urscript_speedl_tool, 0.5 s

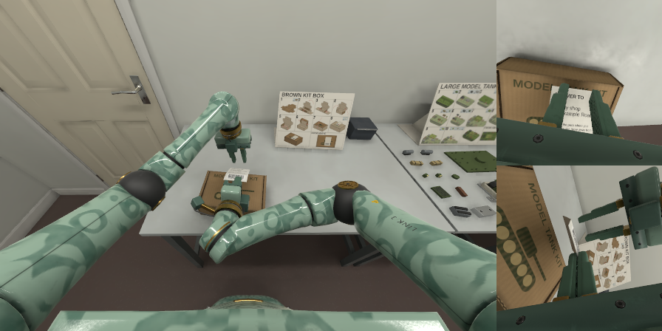R -33 431 312, 11 31 94, 3 -95 31, 0. L -34 444 422, 15 99 0, 98 -15 -13, 29. Base. Head 0 49. Camera 1399, 0 75 66, 100 0 0

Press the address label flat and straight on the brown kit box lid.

speedl(in_tool([0.000, 0.000, 0.000, 0.00, 0.00, 0.00]), a=5) # right
rq_move(254) # right
speedl(in_tool([0.001, 0.008, 0.016, -0.01, 0.01, 0.00]), a=5) # left
rq_move(187) # left
set_base([0.000, 0.000, 0.000])
set_head([0.00, 0.00])
